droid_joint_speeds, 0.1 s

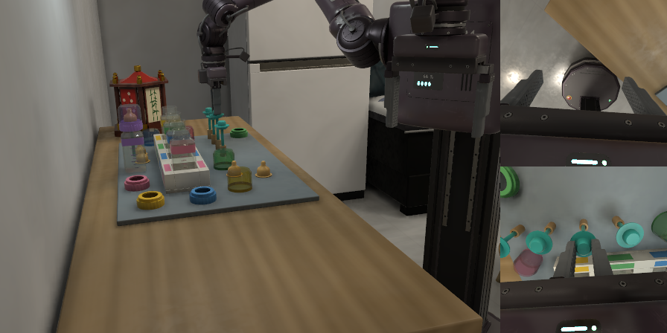R joints 34 138 -58 107 -65 32 -65, 194 -611 131, 0 0 -100, 59 80 0, 21. L joints 140 17 -125 90 -75 47 154, 501 103 230, 0 0 -100, 0 -100 0, 110. Torso joints 573. Base. Camera 1180 332 384, -73 -61 -30, -63 77 -3

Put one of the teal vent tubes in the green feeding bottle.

[-0.19, 0.12, 0.33, -0.18, -0.21, 0.30, -0.11, 0.86, 0.00, -0.01, 0.00, -0.01, 0.00, 0.00, 0.00, 0.00, 0.000, 0.000, 0.000, 0.00]
